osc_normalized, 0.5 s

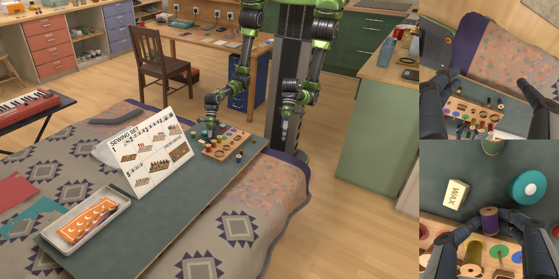R 581 -178 20, -3 -2 -100, -91 -42 3, 24, tips 0 -19 145, 12 21 146, -12 21 147. L 517 230 177, 1 0 -100, 94 34 1, 100, tips 0 59 146, 12 -58 146, -12 -58 146. Base. Camera 1828 671 1042, -68 -47 -56, -56 83 -1

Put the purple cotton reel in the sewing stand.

[-0.006, -0.029, 0.110, 0.000, 0.000, 0.000, 0.86, 0.000, -0.009, 0.004, 0.000, 0.000, 0.000, 0.000, 0.000, 0.000, 0.000, 0.000, 0.000, 0.000, 0.000, 0.000, -0.58, 0.000, 0.000, 0.000, 0.000, 0.000, 0.000, 0.000, 0.000, 0.000, 0.000, 0.000, 0.000]
